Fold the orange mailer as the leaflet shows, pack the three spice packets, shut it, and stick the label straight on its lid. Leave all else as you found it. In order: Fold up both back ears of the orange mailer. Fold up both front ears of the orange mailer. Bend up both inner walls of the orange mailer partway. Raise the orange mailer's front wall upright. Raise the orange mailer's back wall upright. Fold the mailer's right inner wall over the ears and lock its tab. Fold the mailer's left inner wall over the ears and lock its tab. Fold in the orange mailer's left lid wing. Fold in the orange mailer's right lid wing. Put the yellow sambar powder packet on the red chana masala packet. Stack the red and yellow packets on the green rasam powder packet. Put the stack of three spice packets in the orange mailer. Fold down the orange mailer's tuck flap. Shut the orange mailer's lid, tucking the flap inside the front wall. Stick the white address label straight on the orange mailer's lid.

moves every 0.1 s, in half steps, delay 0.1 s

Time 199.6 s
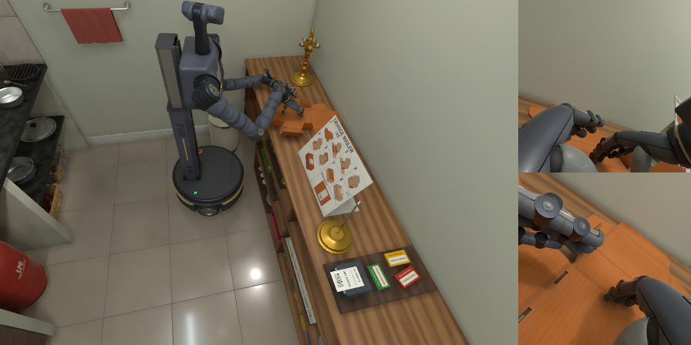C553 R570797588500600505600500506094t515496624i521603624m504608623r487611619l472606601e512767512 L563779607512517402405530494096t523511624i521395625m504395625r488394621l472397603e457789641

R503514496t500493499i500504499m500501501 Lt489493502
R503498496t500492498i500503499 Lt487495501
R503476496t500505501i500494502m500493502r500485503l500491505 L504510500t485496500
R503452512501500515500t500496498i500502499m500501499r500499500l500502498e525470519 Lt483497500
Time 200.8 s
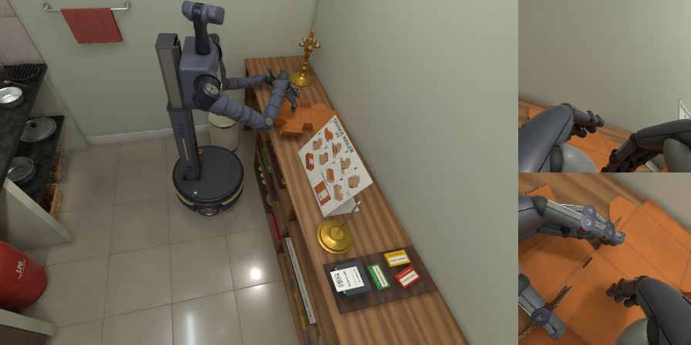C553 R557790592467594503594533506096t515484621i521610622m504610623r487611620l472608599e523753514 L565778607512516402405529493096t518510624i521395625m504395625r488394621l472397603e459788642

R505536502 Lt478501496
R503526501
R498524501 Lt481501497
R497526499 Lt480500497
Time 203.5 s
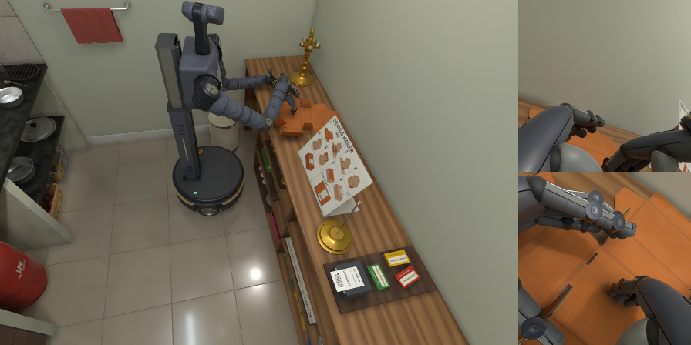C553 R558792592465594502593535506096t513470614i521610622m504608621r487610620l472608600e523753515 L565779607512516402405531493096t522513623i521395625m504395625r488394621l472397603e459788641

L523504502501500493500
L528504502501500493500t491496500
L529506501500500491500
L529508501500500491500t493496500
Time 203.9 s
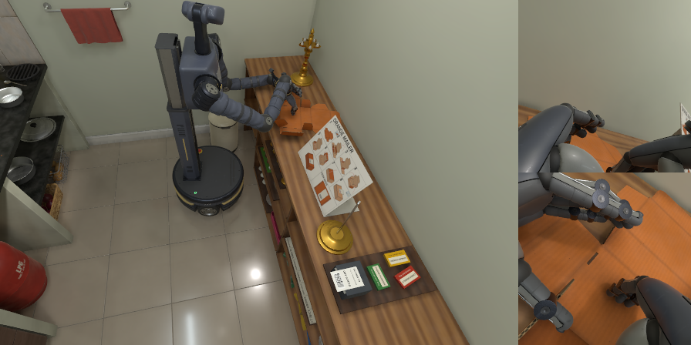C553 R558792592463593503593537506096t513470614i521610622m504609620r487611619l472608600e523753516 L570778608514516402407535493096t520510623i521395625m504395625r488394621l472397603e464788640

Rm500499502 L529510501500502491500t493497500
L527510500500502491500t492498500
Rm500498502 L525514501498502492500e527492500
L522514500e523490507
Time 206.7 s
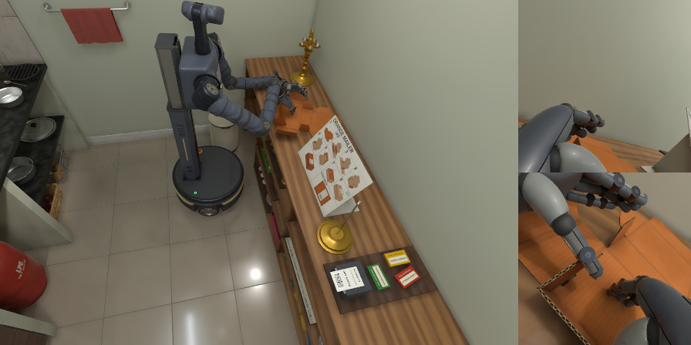C553 R556795592484599504599515506096t518499625i521610622m503613621r487611620l472608600e520758511 L577779608515515402409540493096t519507623i521395625m504395625r488394621l472397603e471785642

Rt504532500
Lt493510496
Rt502515498 Lt493512495
Lt493513495
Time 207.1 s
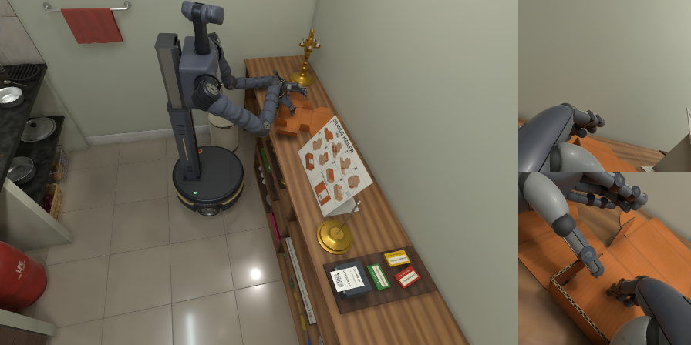C553 R556795592485599504599515506069t521527625i521610622m503612620r487611620l472608600e520758511 L577779608515516402409540493096t517510623i521395625m504395625r488394621l472397603e471785642

Rt501508498
Rt502510497 Lt493508496
Rt502513496 L502504499t493509495i500498499m500498499r500498500l500497498
Rm501498502 L502490499t493508496
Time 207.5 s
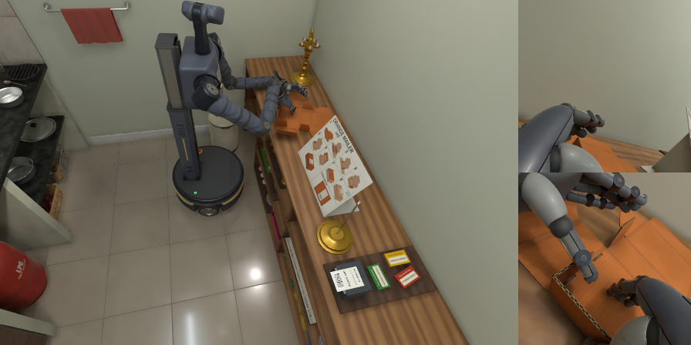C553 R556795592485599504599515506064t522531624i521610622m503612620r487611620l472608600e520758511 L577778608514516402408540493096t515517620i521396625m504394625r487393621l472397603e471785642

Rt502512496m501497502 L502472499
Rt502513496 L501458502500502500500t498502500
R504518498 L503456505506500508500t501494504l499498499
L505466506515498522500t502492504
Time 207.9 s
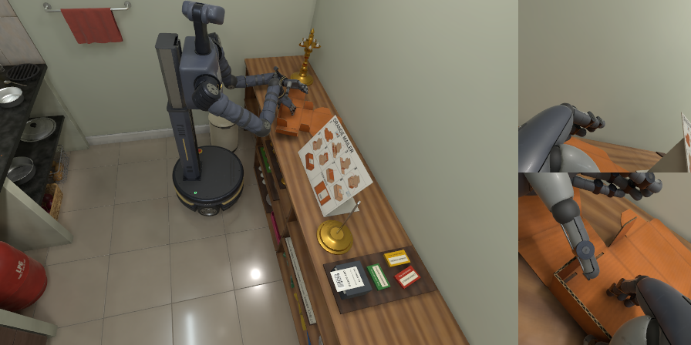C553 R556796592485599504599515506063t524534623i521610622m503614619r487611620l472608600e520758511 L576769609513519403407536495096t512518620i521397625m504393624r487392621l472396602e471784645

R502518499501496511500 L506478504519498531500t503494503
R497518499501490511500 L508488503523498533500
R493518499501488511500 L508494503524498535500
R489518501500486509500 L510498502524496535500
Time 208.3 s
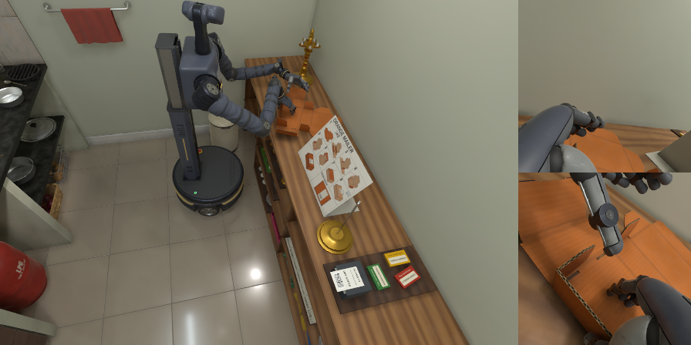C553 R556796592485599503598515511061t525536623i521610622m500616619r487611620l472608600e520758510 L577767609508536407401516497096t515514622i521397625m504393624r487392621l472395602e473777660

R487518502501484511500 L510498502524496535500
R487516502499484512500 L508496503524498535500
R487516502499484512500 L508496503524498535500
R486516502501482511500t499504498 L510498502524496535500t500499500
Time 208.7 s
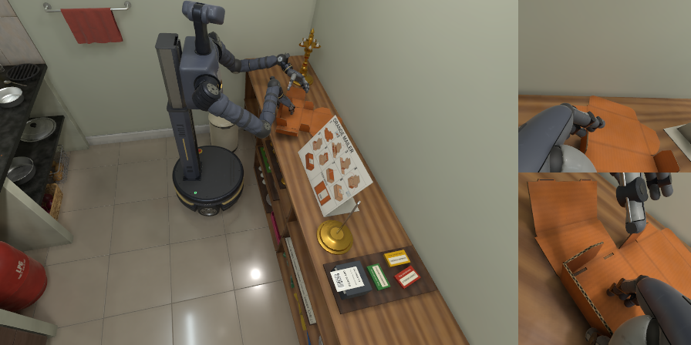C553 R554796593485599501597514520057t525541621i521610622m500616619r487611620l472608600e520758509 L578767610499553415401490495096t515514622i521397625m504393624r487392621l472395602e481768667

R486516502501482511500t499502499 L517506503523496533500
R486516502499484512500t499500500m504493503 L529518504519498531500
R486516502499484512500t499499501 L538528504515498522500
R485516501499482512500m504494503e503498492 L539536503507500510500
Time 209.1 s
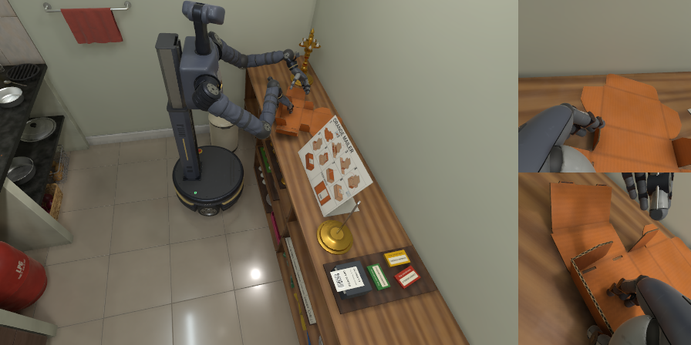C553 R552796593485599499594515532056t524542621i521610622m500616619r487611620l472608600e520758507 L584771611488564424405469490096t515513622i521397625m504393624r487392621l472395602e492761666

R485516501498486510500e501498493 L529530504
L514516502500500500500
hold
hold
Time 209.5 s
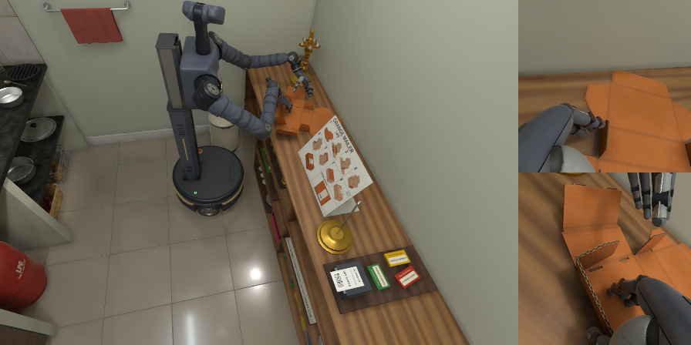C553 R551796593485599498593515535057t524541621i521610622m501617619r487611620l472608600e521757506 L586774611487564424405469490096t515513622i521397625m504393624r487392621l472395602e494760664

hold
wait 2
L504502503
hold
L504502500
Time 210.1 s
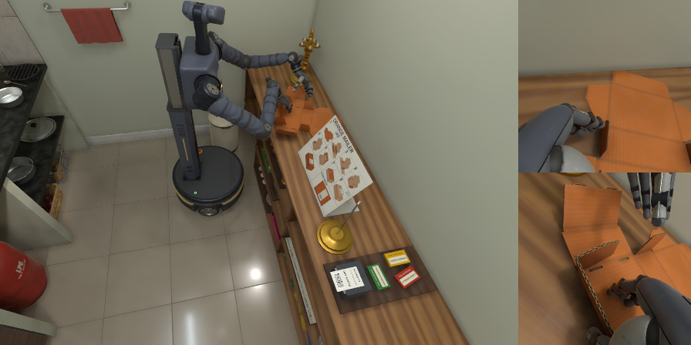C553 R551796593485599498593515535057t524541621i521610622m501617619r487611620l472608600e521757506 L587774611487564424405469490096t515513622i521397625m504393624r487392621l472395602e494760664

hold
hold
hold
L501502502
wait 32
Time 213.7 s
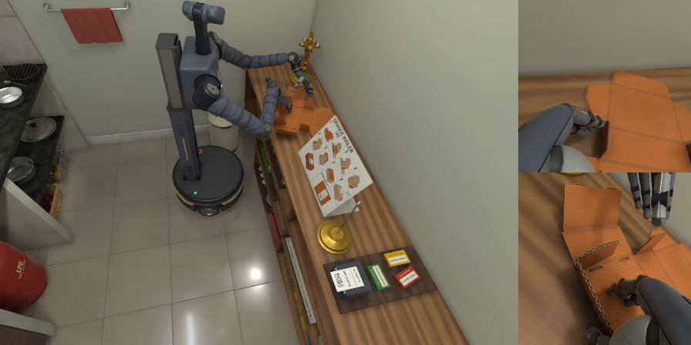C553 R551796593485599498593515535057t524541621i521610622m501617619r487611620l472608600e521757506 L587774611487564424405469490096t515513622i521395624m504393624r487392621l472395602e495760664

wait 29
L514500487500510500500
L526498472500520500500
L532496465500524500500
R496516500499498512500 L531498467500524500500
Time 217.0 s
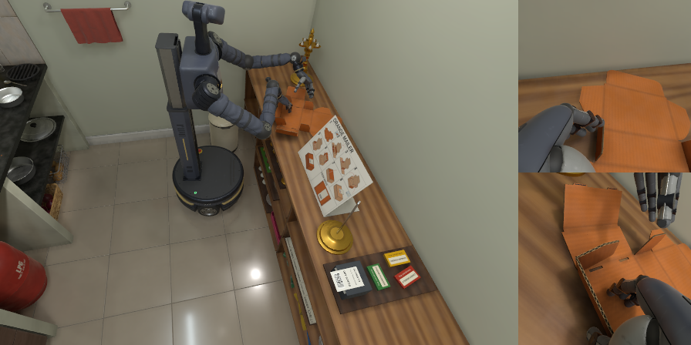C553 R551796593485599498593515535057t524541621i521610622m501617619r487611620l472608600e521757506 L590774608480564425405469499096t515513622i521395624m504393624r487392621l472395602e502757659

R501514502498506514500 L530498470500524500500
R506514504497516517500 L530498470500524500500
R509512505498522519500 L526508472500520500500
R511512504498522519500 L520520477500516500500
